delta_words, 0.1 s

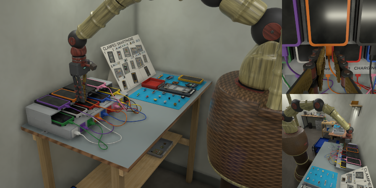R -276 549 1206, 0 100 0, 48 0 88, 18. Base. Camera 662, 0 40 91, 100 -1 0

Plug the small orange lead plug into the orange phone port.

R right 1 near 1 tipaway 0 open 9 B500500500
